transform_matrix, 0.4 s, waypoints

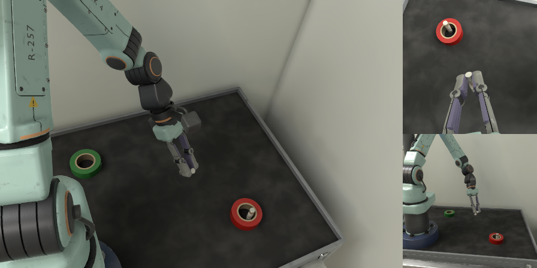R 249 115 103, 27 -47 -84, -85 -52 2, 9. Camera 56 -210 660, 34 53 -77, 90 -41 12
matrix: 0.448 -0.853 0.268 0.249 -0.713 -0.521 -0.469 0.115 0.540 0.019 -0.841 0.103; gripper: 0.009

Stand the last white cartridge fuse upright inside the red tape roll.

matrix: 0.221 -0.871 0.439 0.321 -0.393 -0.492 -0.777 0.053 0.892 -0.001 -0.451 0.093; gripper: 0.006
